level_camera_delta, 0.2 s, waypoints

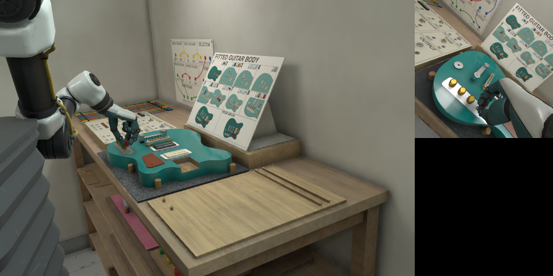R -288 344 1131, -3 100 3, 79 0 62, 3, tips 15 39 123, 23 54 124, 6 60 125, -10 43 56, -22 42 51. Base. Camera 1272, -2 30 95, 100 7 0

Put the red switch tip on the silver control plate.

R500503500500500500497t500507498i499499500m500495498r500500500l500500500 B500500500
